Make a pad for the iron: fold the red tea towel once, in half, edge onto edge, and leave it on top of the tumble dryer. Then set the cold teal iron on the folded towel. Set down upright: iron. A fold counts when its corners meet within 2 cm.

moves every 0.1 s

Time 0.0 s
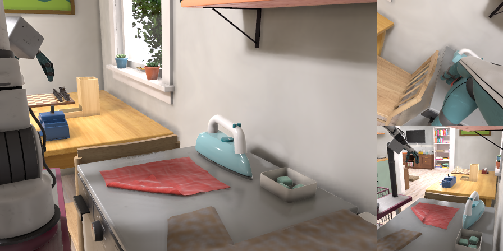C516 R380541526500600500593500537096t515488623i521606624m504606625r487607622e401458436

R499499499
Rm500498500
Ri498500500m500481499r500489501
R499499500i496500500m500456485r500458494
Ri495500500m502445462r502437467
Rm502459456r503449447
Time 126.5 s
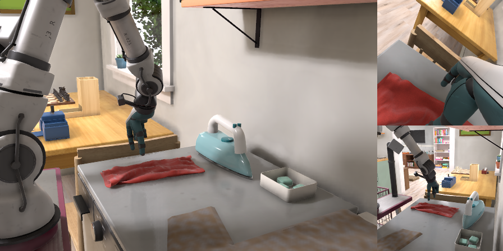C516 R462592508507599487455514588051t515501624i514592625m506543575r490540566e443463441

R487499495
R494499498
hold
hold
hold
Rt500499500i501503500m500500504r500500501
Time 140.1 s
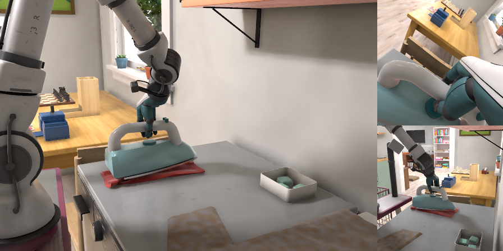C516 R472578502500600500456500590000t515540622i521555624m503548622r487553620e439460432

hold
R499497500
R499500500
R499501500
R499501500
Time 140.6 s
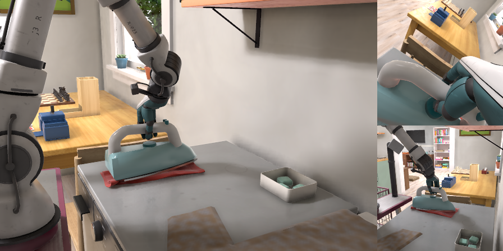C516 R472579502500600500456500590000t515540622i521555624m503548622r487553620e440460432

R499501500
R499502500
R499502500
R498501500
R499501499
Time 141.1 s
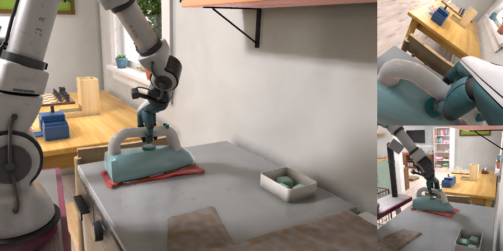C516 R472582502500600500456500590000t515540622i521555623m503548622r487553620e442461433

R499502499
R499495500
hold
hold
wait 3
R499497500
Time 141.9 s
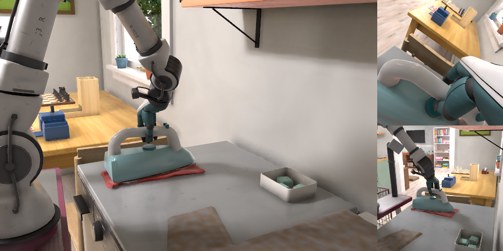C516 R472582502499600500456500590000t515540622i521555623m503548622r487553620e442461433

R499501500t502523490i499483492m501496498r501494497
Rt500508497i499494498m500499499r500498499
Rt500499500i501501500m500501500r500501500
R499501500t501497500i502503500m499503500r500503500
Rt501496500i501505500m499505500r500505500
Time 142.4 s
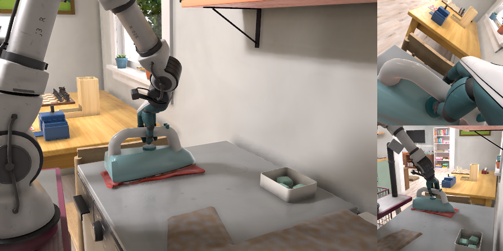C516 R472582502500600500456500590001t515537622i521557623m503550622r487555620e442461433

Rt500481501i501520501m499521502r500522501
Rt500472502i501525502m500526503r500527501
Rt500478502
Rm502516502r501511500
hold
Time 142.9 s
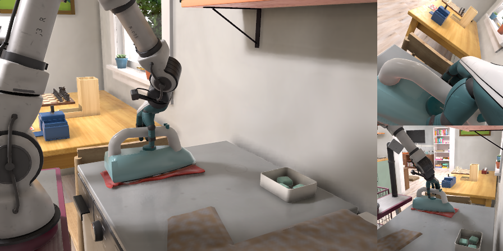C516 R472582502500600500456500590055t515511624i522582625m503580625r487583621e442461433

hold
Ri499501500m500502500
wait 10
R499497500
R499489500
R499478500
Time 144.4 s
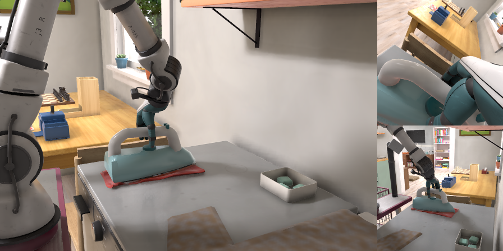C516 R472581502500600500456500590058t515510624i521583625m504583626r488583621e441460433

R498465500
R500458502
R510458510
R521466520
R531477529
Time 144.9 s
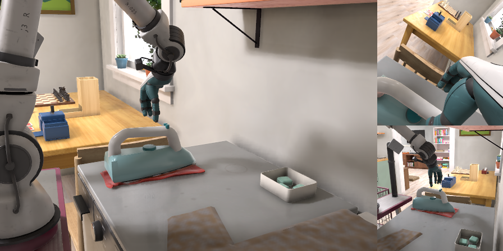C516 R477562506500600500456500590058t515510624i521583625m504583626r488583621e434458429

R535487533
R536492534
R535493533
R528494527
R520495519
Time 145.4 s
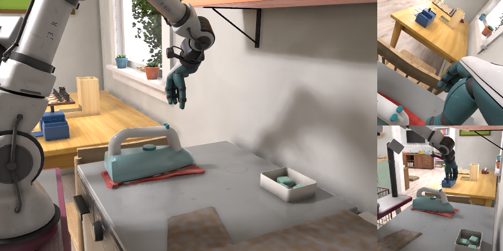C516 R493558521500600499456500590058t515510624i521583625m504583626r488583621e449464440

R511497510
R503498504
hold
hold
hold
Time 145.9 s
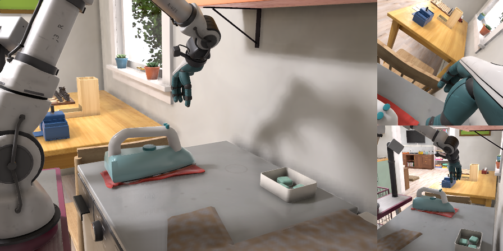C516 R497557525500600500456500590058t515510624i521583625m504583626r488583621e451466441

hold
hold
hold
hold
hold
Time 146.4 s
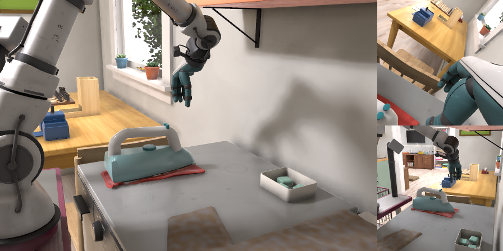C516 R497557525500600500456500590058t515510624i521583625m504583626r488583621e451466441

done
